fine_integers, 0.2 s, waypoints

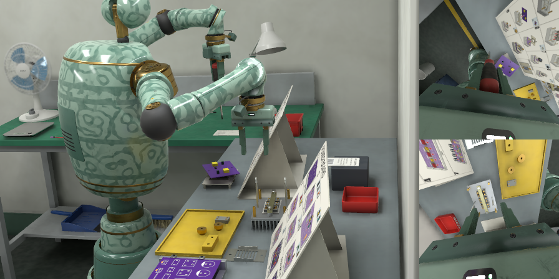R 217 -510 220, -1 1 -100, -74 67 1, 50. L 400 0 320, -1 0 -100, 5 -100 0, 29. Base. Camera -651 -1919 754, 44 85 -29, 87 -48 -8
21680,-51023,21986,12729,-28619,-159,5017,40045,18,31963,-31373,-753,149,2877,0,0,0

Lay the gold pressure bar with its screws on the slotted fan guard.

21528,-51143,21961,12741,-28654,-159,5017,39886,-117,32046,-31350,-752,116,1937,702,951,419
